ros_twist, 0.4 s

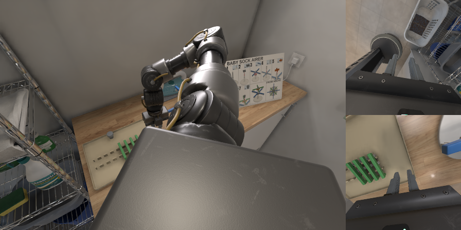R 283 -531 1016, 1 -1 -100, -76 -65 0, 21. L 372 188 1025, 0 0 -100, 87 -50 0, 32. Head -74 46. Camera 72 -79 1626, 19 -67 -72, -96 -28 0

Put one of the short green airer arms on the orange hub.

right_twist: {linear: {x: 0.154, y: 0.139, z: -0.060}, angular: {x: 0.01, y: 0.01, z: 0.26}}
right_gripper: {position: 0.021}
left_twist: {linear: {x: 0.000, y: 0.000, z: 0.000}, angular: {x: 0.00, y: 0.00, z: 0.00}}
left_gripper: {position: 0.032}
head: {pan: 0.00, tilt: 0.00}
